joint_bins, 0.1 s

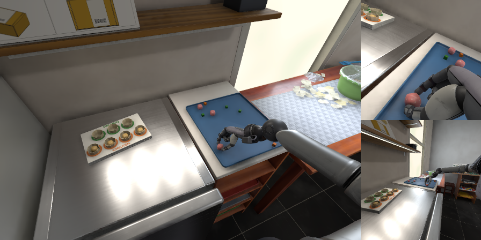R joints 119 102 50 106 -70 -41 2, 435 -332 26, 0 50 -87, 100 0 0, 11, tips 13 23 104, 13 56 105, 5 37 58, -9 34 51. Torso joints 736. Base. Camera 125 -34 562, 66 -27 -71, -38 -92 0

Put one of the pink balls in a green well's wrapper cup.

129 129 131 129 126 124 131 0 128 128 128 128 128 128 128 128 128 128 128 128 128 128 128 128
